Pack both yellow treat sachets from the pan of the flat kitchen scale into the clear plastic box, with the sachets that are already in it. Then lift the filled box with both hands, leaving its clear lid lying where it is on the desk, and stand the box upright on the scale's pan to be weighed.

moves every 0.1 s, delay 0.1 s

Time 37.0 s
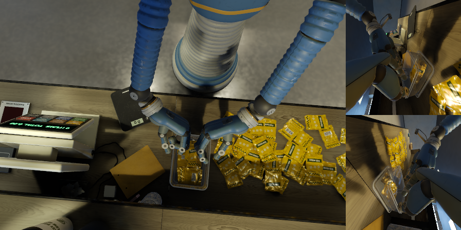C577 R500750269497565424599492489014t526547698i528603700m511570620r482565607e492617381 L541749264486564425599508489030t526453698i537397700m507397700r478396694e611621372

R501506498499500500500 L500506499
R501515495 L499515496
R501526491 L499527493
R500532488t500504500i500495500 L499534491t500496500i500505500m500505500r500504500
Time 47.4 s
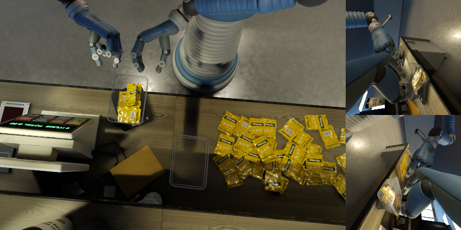C577 R424734367497564423599491489028t526537698i527612700m511570620r482565606e440596407 L473734362485564424599509488050t526463698i537387699m507387700r478386694e599629376

hold
hold
hold
hold
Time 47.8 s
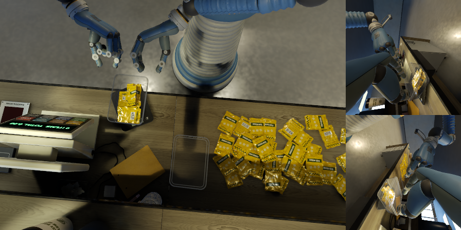C577 R424734367497564423599491489028t526537698i527612700m511570620r482565606e440596407 L473734362485564424599509488050t526463698i537387699m507387700r478386694e599629376

hold
hold
hold
hold
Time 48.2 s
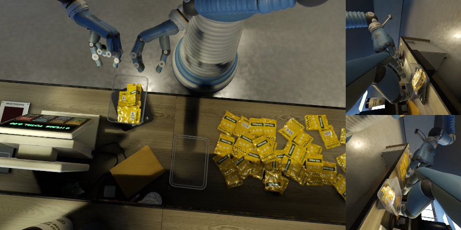C577 R424734367497564423599491489028t526537698i527612700m511570620r482565606e440596407 L473734362485564424599509488050t526463698i537387699m507387700r478386694e599629376

done
